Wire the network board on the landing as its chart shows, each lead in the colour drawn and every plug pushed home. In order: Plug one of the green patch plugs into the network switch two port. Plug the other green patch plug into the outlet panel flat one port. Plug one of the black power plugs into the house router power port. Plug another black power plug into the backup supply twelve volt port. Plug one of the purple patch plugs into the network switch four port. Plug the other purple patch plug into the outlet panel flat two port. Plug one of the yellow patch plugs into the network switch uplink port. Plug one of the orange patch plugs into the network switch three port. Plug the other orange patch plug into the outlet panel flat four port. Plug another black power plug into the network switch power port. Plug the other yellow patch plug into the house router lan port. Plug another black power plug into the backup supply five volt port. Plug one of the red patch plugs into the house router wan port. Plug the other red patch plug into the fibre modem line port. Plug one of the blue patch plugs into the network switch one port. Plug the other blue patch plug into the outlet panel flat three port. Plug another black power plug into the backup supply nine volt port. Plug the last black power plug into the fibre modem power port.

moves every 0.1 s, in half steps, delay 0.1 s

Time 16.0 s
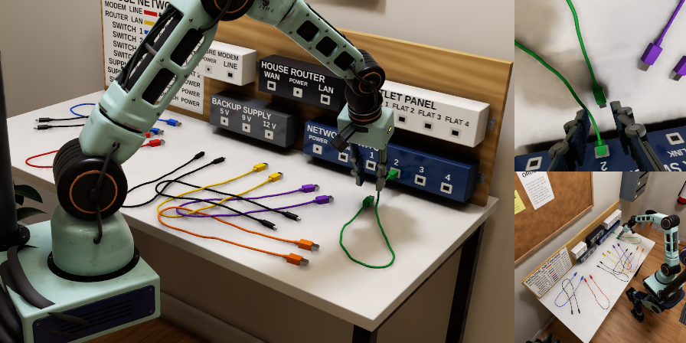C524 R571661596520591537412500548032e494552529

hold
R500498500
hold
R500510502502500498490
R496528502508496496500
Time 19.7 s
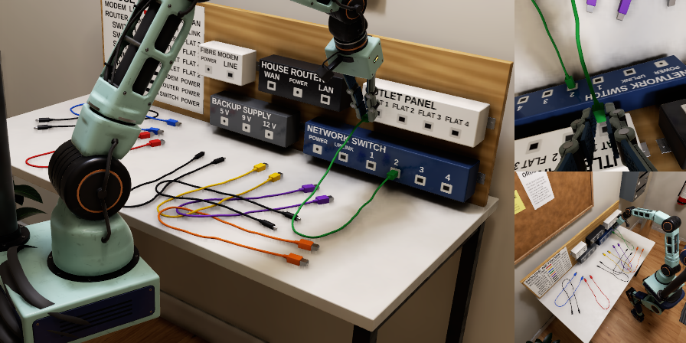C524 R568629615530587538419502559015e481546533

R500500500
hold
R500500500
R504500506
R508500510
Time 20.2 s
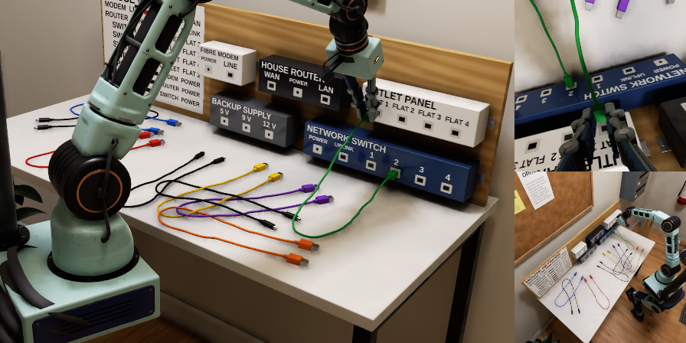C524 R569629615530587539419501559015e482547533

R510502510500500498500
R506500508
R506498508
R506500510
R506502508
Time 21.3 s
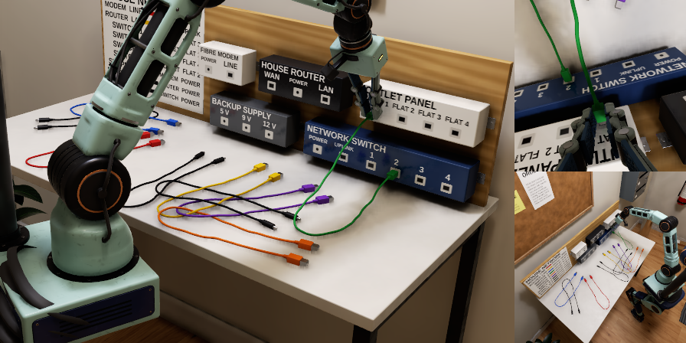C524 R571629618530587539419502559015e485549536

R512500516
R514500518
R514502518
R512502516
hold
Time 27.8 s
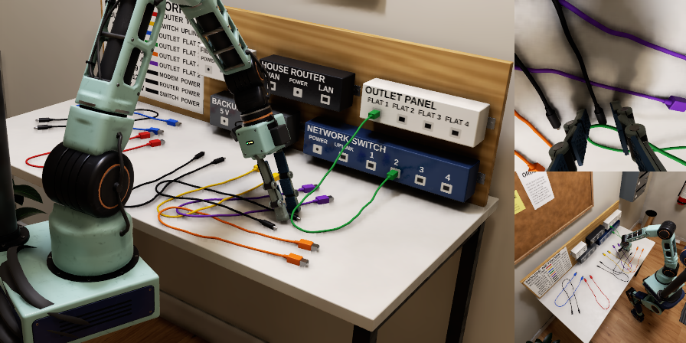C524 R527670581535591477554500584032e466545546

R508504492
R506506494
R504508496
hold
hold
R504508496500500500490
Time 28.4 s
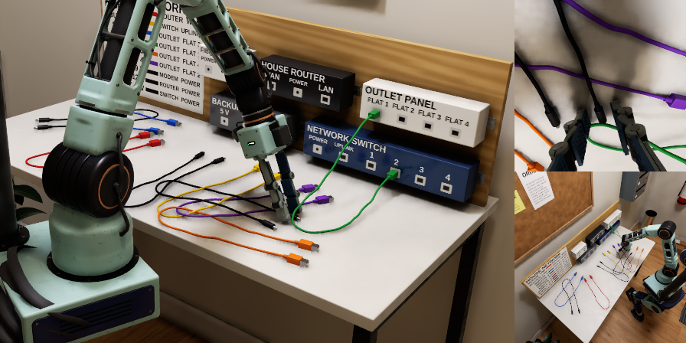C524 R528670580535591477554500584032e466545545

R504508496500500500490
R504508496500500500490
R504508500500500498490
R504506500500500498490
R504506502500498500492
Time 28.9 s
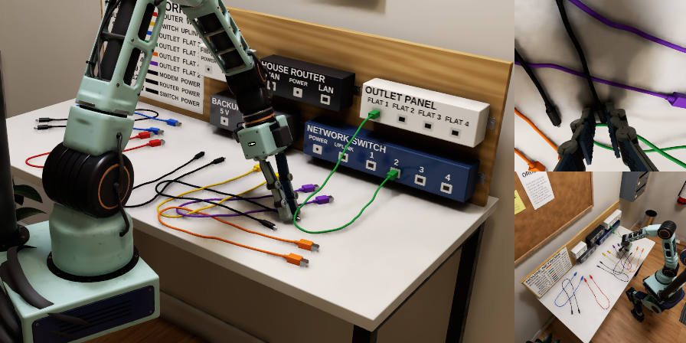C524 R528671579535591477555500584013e466545545

R502504502500498500494
R502504502500500498494
R502504502502500498494
hold
hold
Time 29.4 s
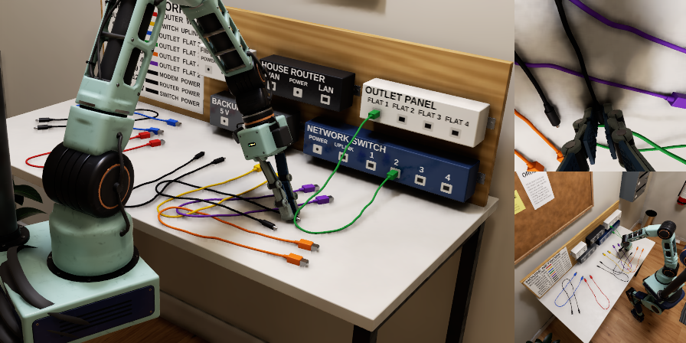C524 R528671580536591477554500584011e466545545

R500504502500500500500
hold
hold
R486498512
R470488524
R460466529500494500500
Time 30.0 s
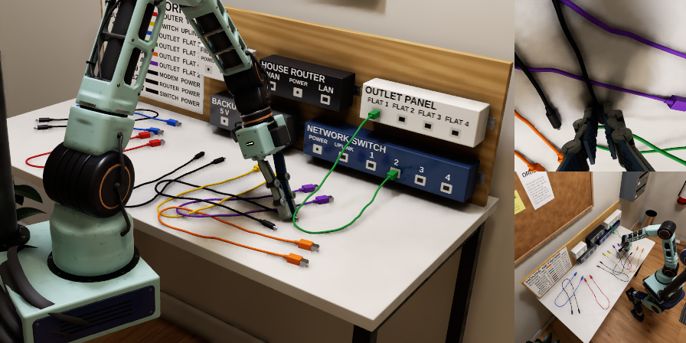C524 R525670582536591477554500584011e464545545

R458448531500486500500
R464442523500476500500
R474442518500468500500
R482444522500464500500
R486448530498464500500
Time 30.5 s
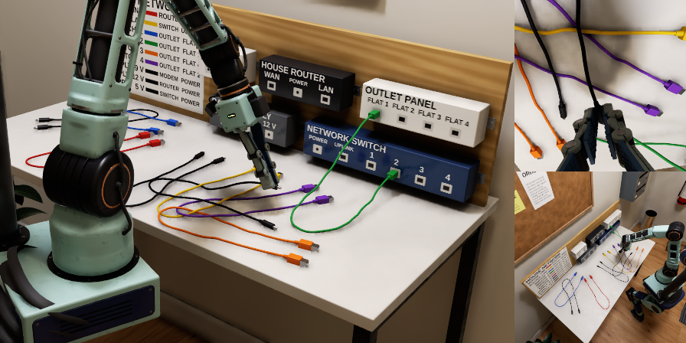C524 R516655589541590487533499595011e456539534

R487454538498466500500
R487456542500464500500
R489460544500464500500
R489462546500464500500
R489466550500464500500
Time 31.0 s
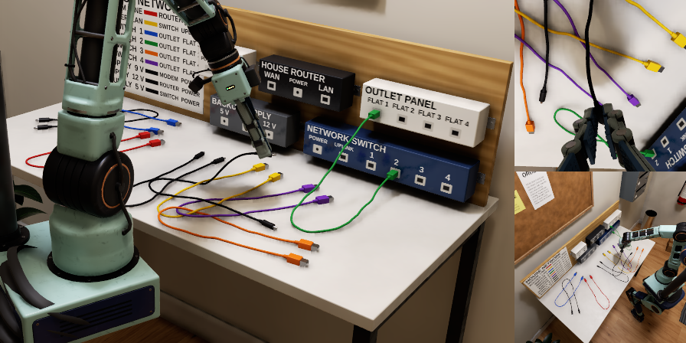C524 R513644599543590499503500600011e453537529

R491466552502464500500
R495468554502464500500
R499470554502464498500
R503474554502466498500
R507476556502464500500
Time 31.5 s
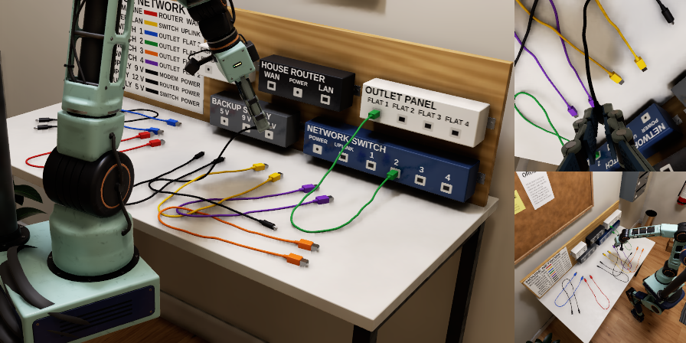C524 R512635613541590514469500595011e453537528

R513480558500464500500
R517484556500464498500
R521486556502464498500
R525488556502464500500
R531492554502464500500
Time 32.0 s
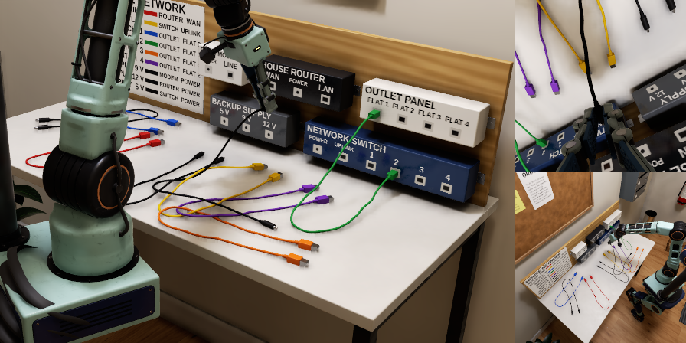C524 R517630630534590528437500577011e459540534

R533494554502464500500
R533496552502470498500
R535498551502476498500
R529500542502486500500
R524502530502494500500
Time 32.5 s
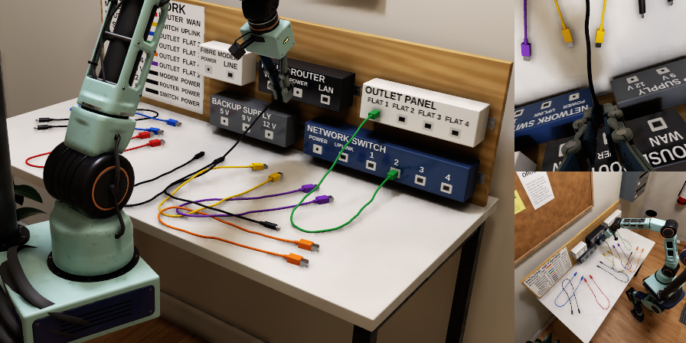C524 R526629644526590535420499559011e469545543

R512502516
R504500506
hold
hold
hold
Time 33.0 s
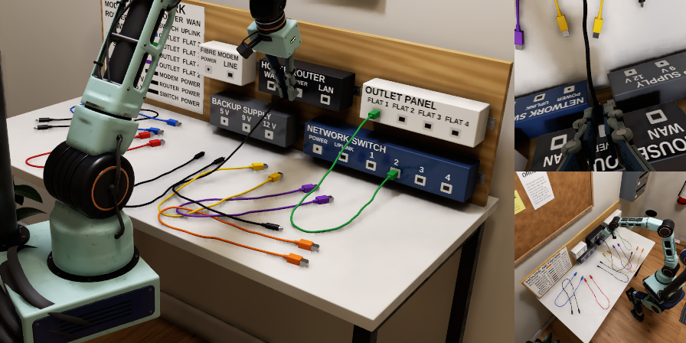C524 R528629646526590536419499559011e471546544

hold
hold
R500498498
hold
hold
hold
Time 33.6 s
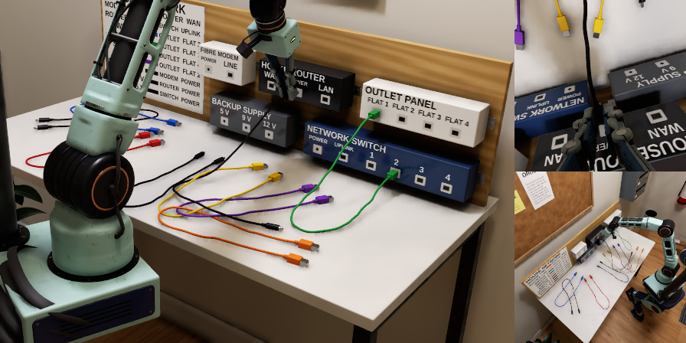C524 R528629646526590536419499559011e471546544

hold
R504502508
R508504516498500500500
R508504518
R506502512
R506498508
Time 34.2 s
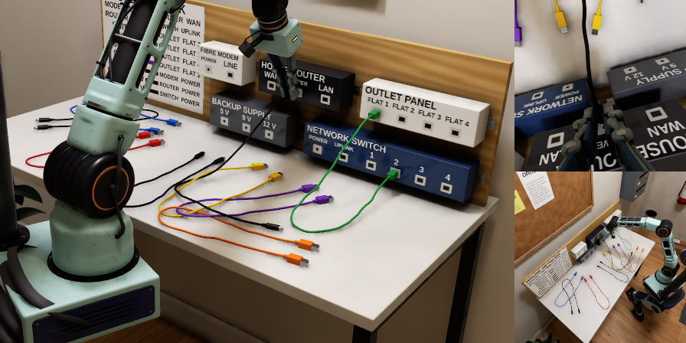C524 R529630649526590535419500559011e472548547

R506500508
R506502508
R506502508
hold
hold
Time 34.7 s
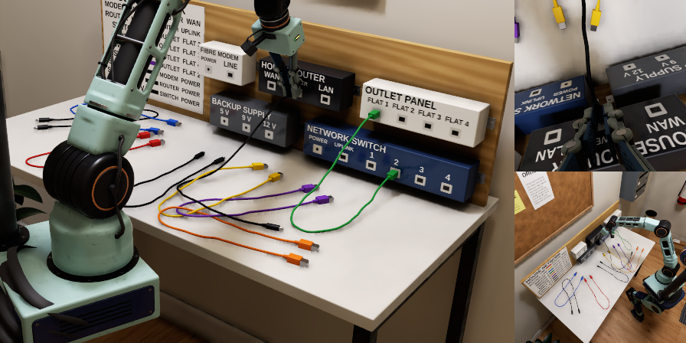C524 R530630650526590535419500559011e473549548

R504502506
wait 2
R506502510
R510502512
R512502516502498498500
R514502518
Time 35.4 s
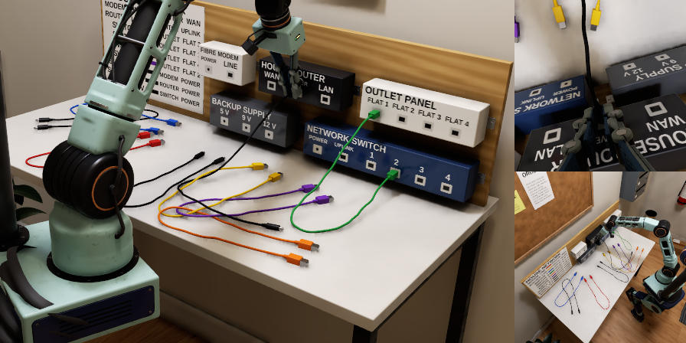C524 R530630650525590534419500559011e474549549

R514502520
R512502518
hold
hold
R506502510
R502502504
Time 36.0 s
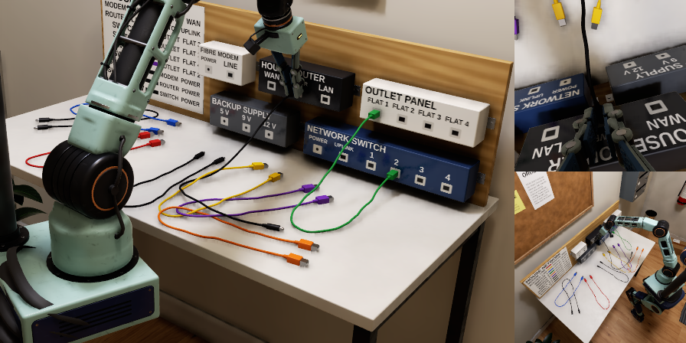C524 R531630651525591534419500558011e474550550

R500502500
R498500498
R498500498
hold
hold
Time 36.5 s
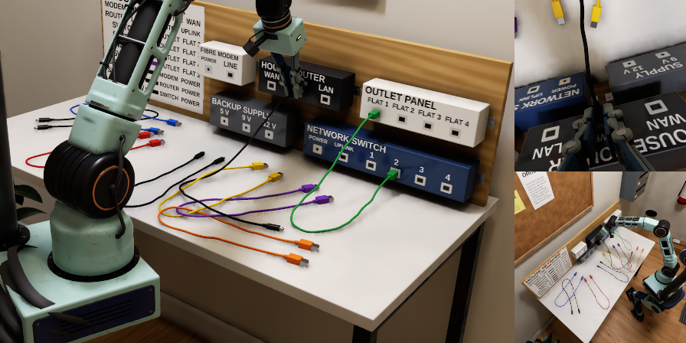C524 R531630651526590536419500558011e474549549

R498500498500500500521
hold
hold
hold
hold
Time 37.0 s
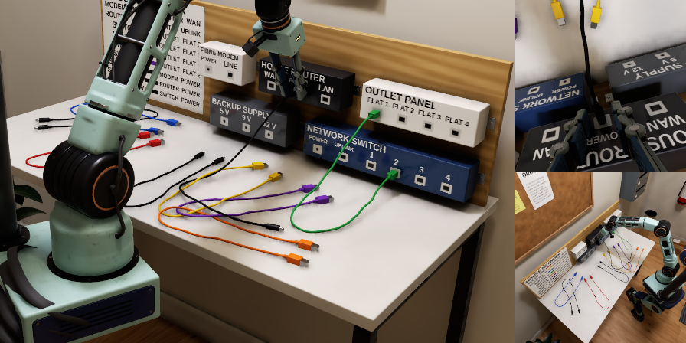C524 R531630651526590536419500558032e473549549

hold
R496492494
R488480484
R476466468500502500500
R465460453498508502500
R455466439498516502500
R449478429498526502500
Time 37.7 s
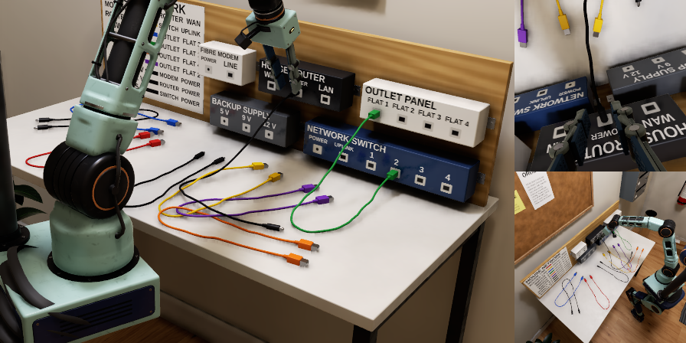C524 R525622643527590535421500562032e465542539

R457494421500534500500
R469512416498536500500
R481524412498536502500
R491528412498536502500
R497532414498536502500
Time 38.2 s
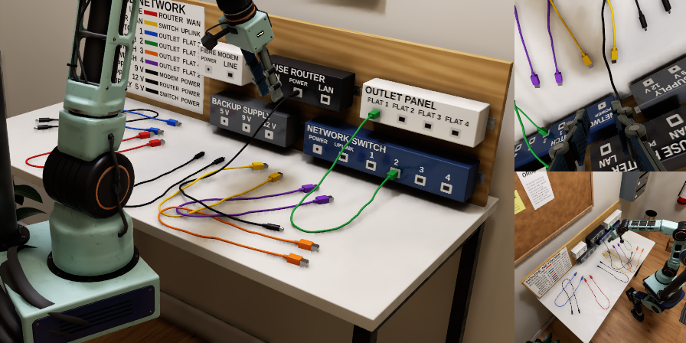C524 R516624620536590525444499583032e453537525

R503536414498536502500
R505536416498536502500
R507534416498536502500
R507536416498536502500
R507538414498536500500
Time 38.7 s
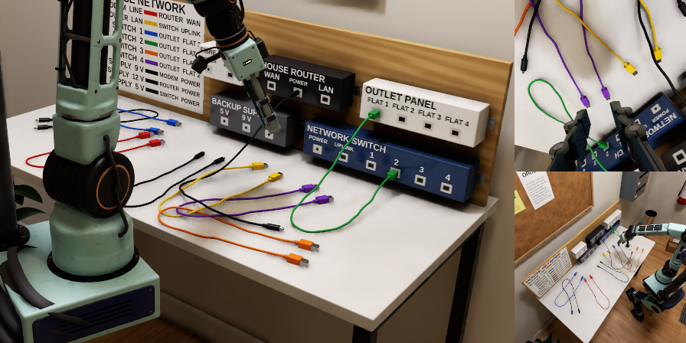C524 R516632599541590513472499596032e449535518

R507540418498536500500
R507542420498536502500
R507548422498536502500
R507556426498536500500
R505562440498534500500
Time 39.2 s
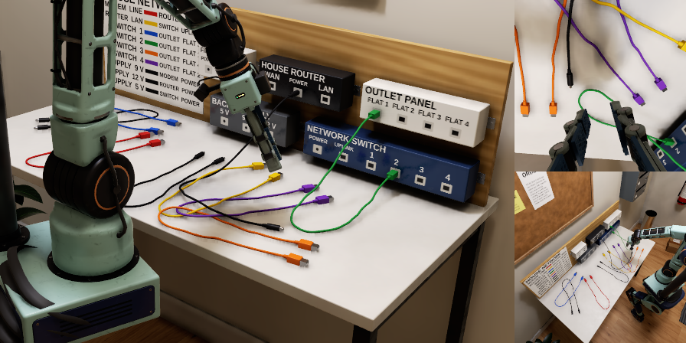C524 R519645575542590497509499600032e448535515

R505562458500528500500
R502556476500522500500
R500546490500514502500
R500530498498506502500
R500512500500502500500
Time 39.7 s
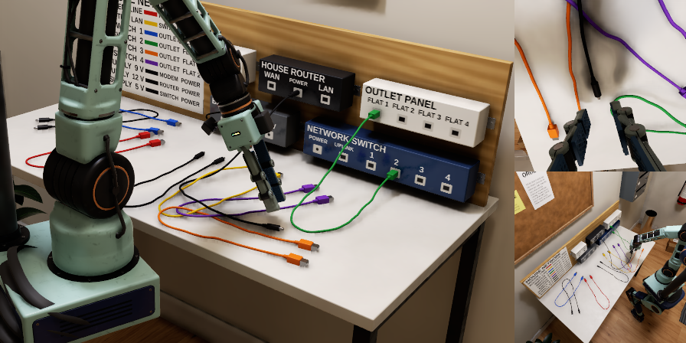C524 R519660567540591488529500596032e454536523

R500502500
hold
R500500500
R498510502500500500486
R492524504498502500500
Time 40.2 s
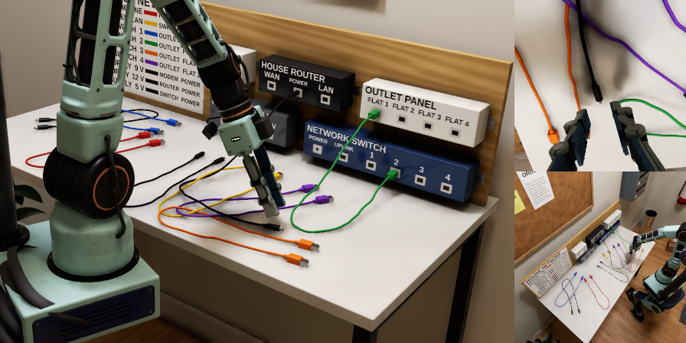C524 R519661567540591488530500595032e454537524

R492536504
R496542502
R500536500
R500524500
R500510500
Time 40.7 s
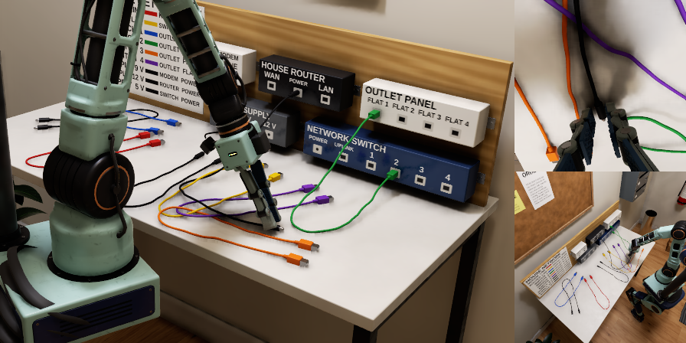C524 R518670567540591487530501595018e458538530

R500504500
R500504500500500500500
hold
hold
R500490500500500500514
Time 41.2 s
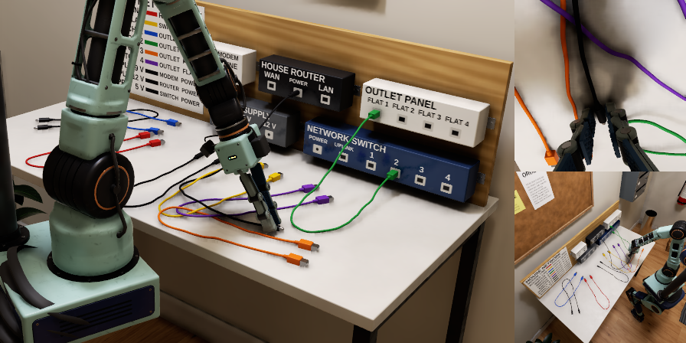C524 R518671567540590487531500595018e459539531

R500476500
R500464500
R500464500
R500476500
hold
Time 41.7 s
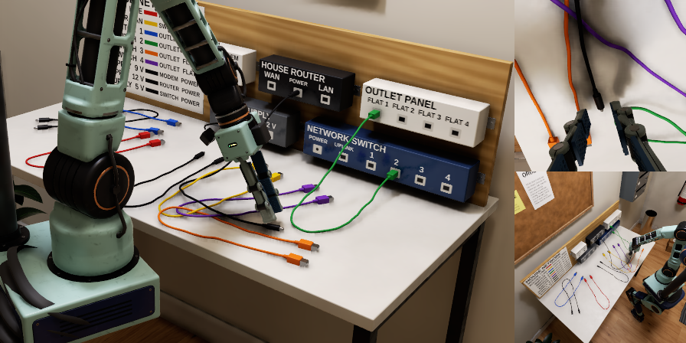C524 R518663567541590487531500595032e455537525

hold
hold
hold
R500508500500500500492
R498518500
R498528500
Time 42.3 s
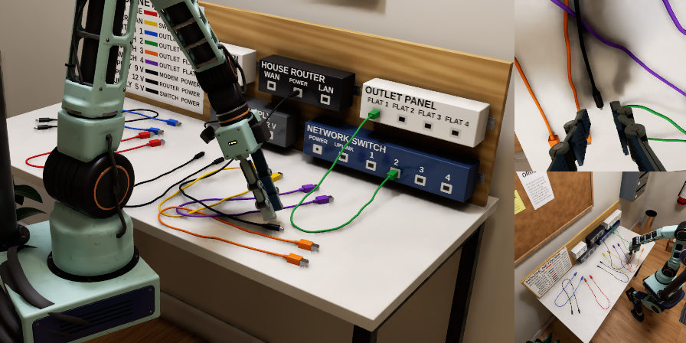C524 R518664567541590487531500595029e456537526

R500534500
R500530500
R500518500
hold
R500506500
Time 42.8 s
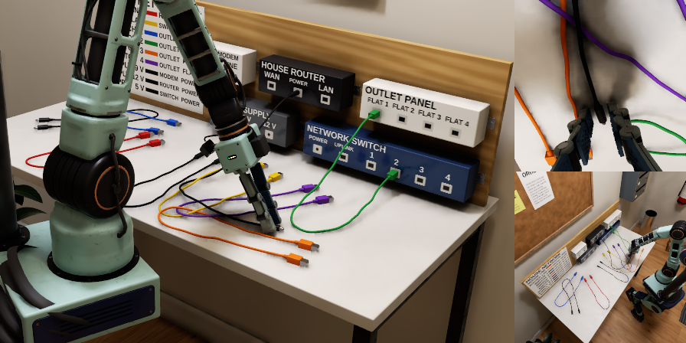C524 R518670567541590487531500595024e459538530

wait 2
R500506500500500502490
R500506500500500502490
R500506500500500500490
R500504498500500500482
hold
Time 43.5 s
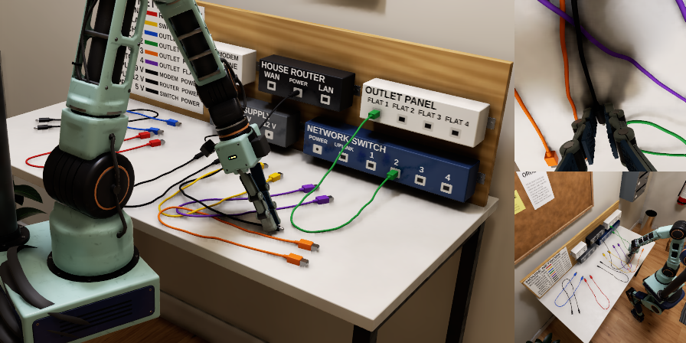C524 R518671568540591487531500595014e459539531

hold
hold
hold
hold
hold
R500484500
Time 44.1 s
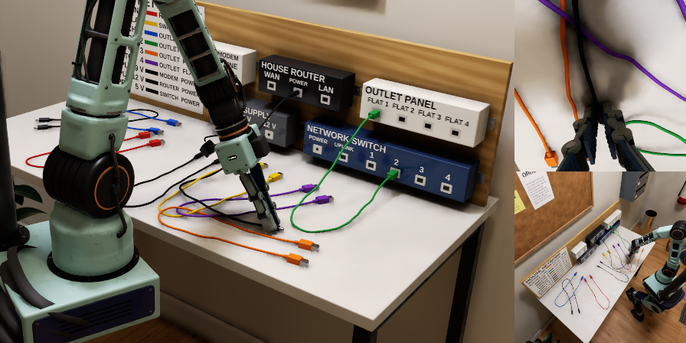C524 R518671567540591487531500595011e459539531

R498462502500498500500
R492440510500488500500
R486432522500478500500
R479440536500472500500
R473452550498466500500
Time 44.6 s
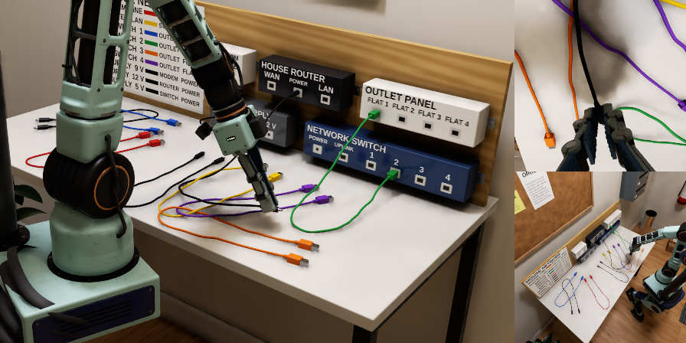C524 R516658571542591492519500598011e450536520

R469464560498464500500
R465474564500464500500
R465482566502464500500
R465486568502464500500
R465492568500464500500
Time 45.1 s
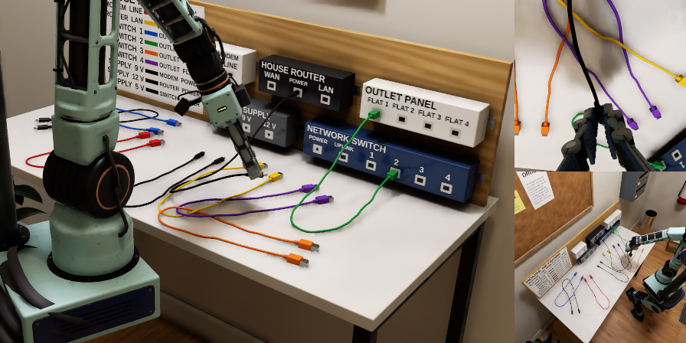C524 R507649587543590506486501599011e447535518

R465494570500462500500
R465496568502464500500
R465494568502464500500
R469496570500464500500
R473498572500464500500
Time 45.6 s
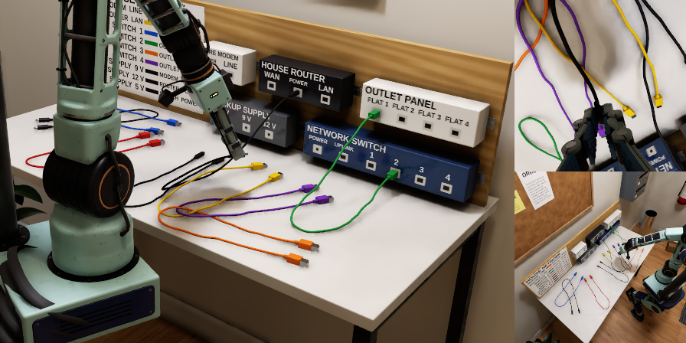C524 R497648606539590519453501588011e449536523

R477502574502464502500
R483504574502464500500
R495510576502462500500
R507516578502464500500
R527524578502474500500
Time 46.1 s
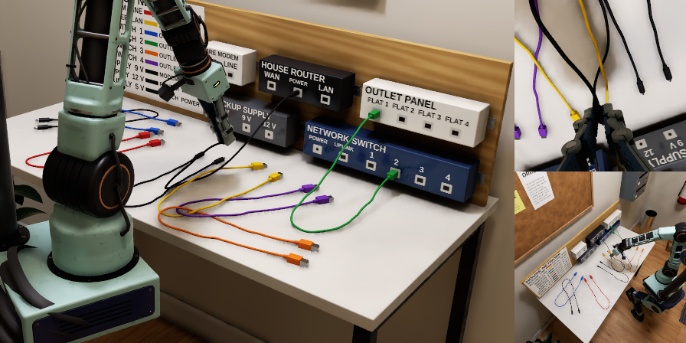C524 R493649624531590530428501570011e454538531

R541532581502484500500
R553536581502492500500
R557534579
R553528571
R547522561
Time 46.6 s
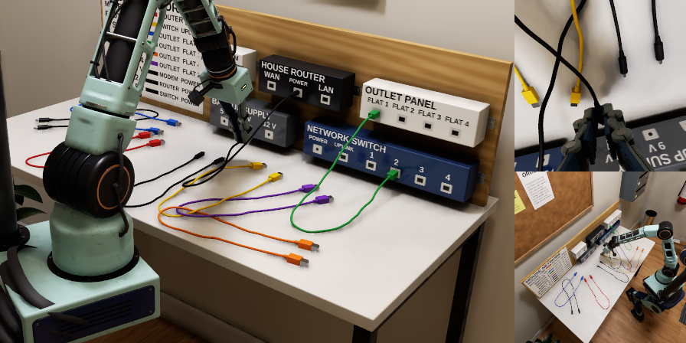C524 R505658648525591534419500559011e469550553

R537516547
R528510532
R514504516
R504500504
hold
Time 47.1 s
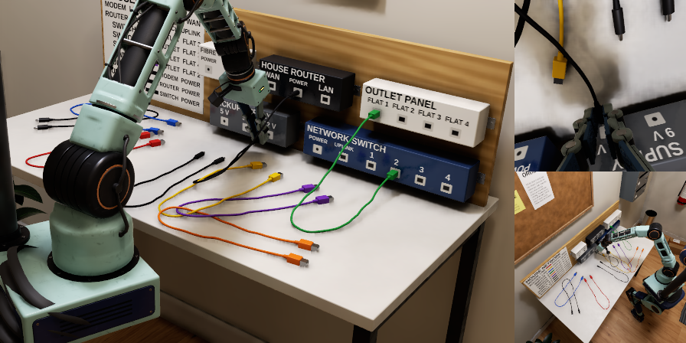C524 R512661657526590535419500559011e473555559

hold
R502498506
R506496512500498502500
R506496514
R508498510
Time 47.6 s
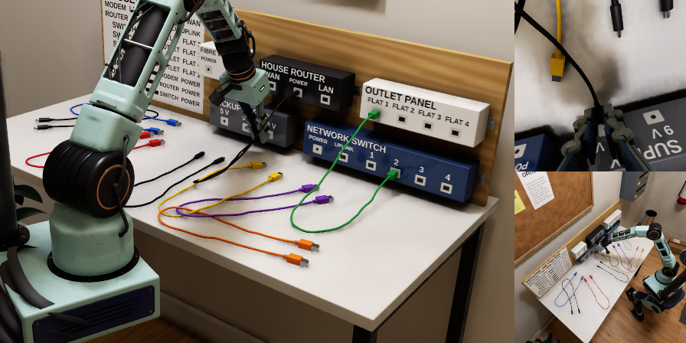C524 R513661659525590535419500558011e475556560

R504500508
R504500508
R506500508500500498500
R506500510
R506500508
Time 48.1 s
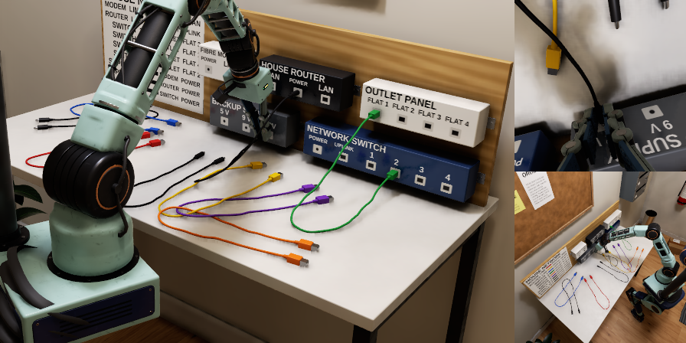C524 R514661661525591534419500558011e476558561

hold
hold
R506500508
R510500512
R512500516
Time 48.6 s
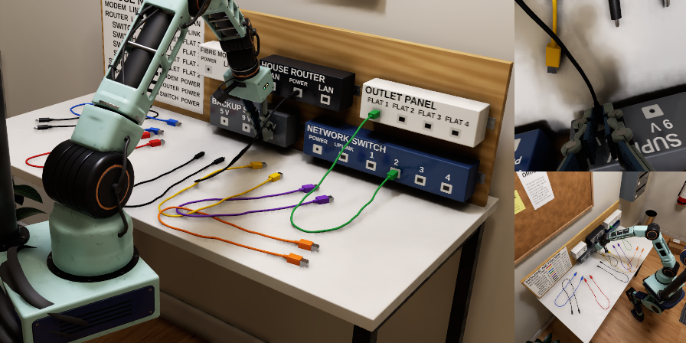C524 R515661661525591534419500558011e476558562

R514500518
R514500520
R514500518
hold
R510500514
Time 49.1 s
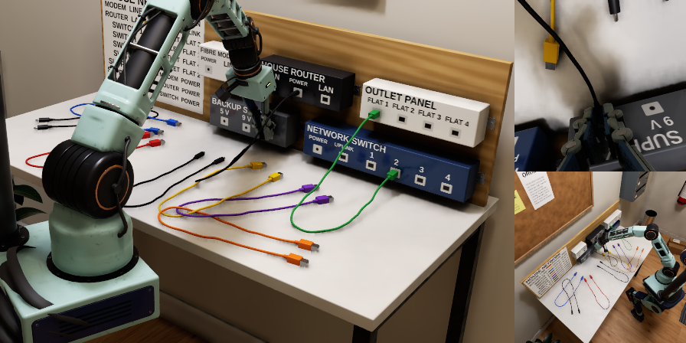C524 R515661662524591533419500558011e477560563

R506500510
R504500504
R500500500
R498498498
R498498498
hold
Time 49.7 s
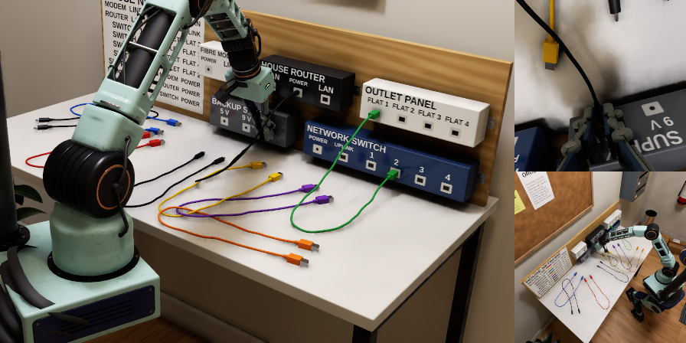C524 R515661662525590535419500558011e476558562

hold
R498498498500500500521
hold
hold
hold
hold
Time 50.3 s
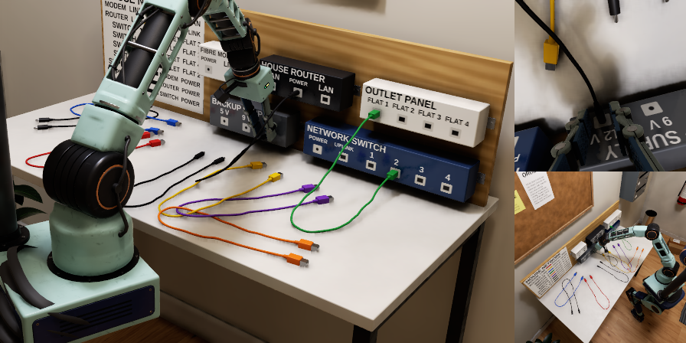C524 R515660662525590535419500558032e476558561

hold
R496494492
R486482480
R473470462
R459464445
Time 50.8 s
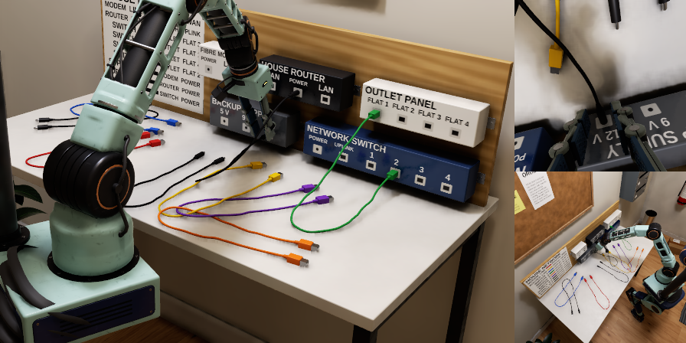C524 R513658659525590535419500558032e475556559

R449464431
R443468421
R441472415
R441476413498504502500
R453472411498508502500
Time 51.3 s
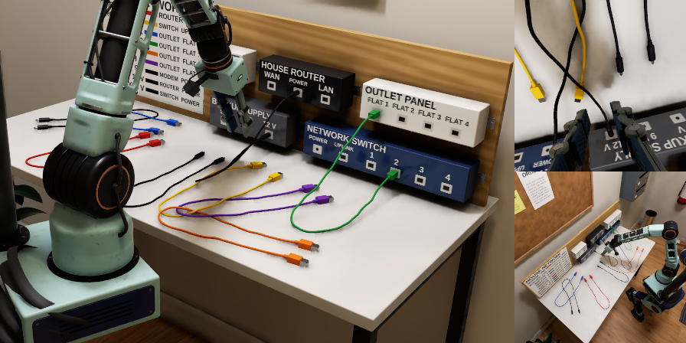C524 R497649636526590535419500559032e460541538

R471464410498514500500
R509458420498520502500
R551456441498524502500
R585464457498524502500
R597476461498522502500
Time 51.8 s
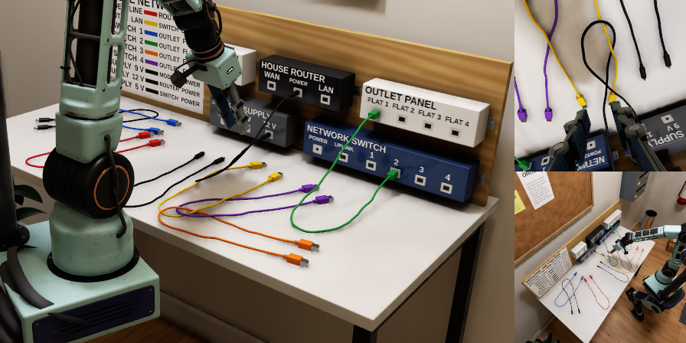C524 R504638618531590530431499572032e451536523

R601490461498524500500
R603500461498524500500
R599516465498522500500
R594534469500522500500
R582556479500522498500
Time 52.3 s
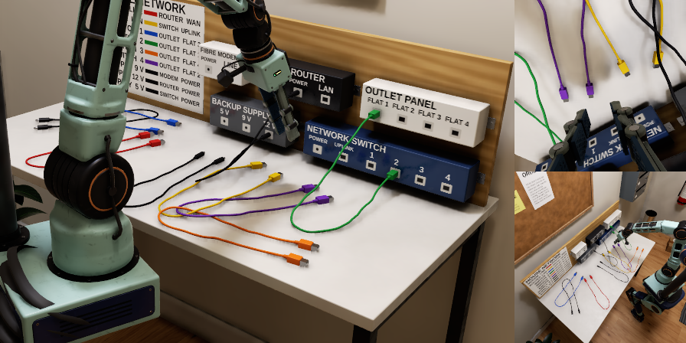C524 R530640608535591522448499585032e460538527

R568578485500522498500
R550580483500516498500
R542570471
R535550464
R525528464
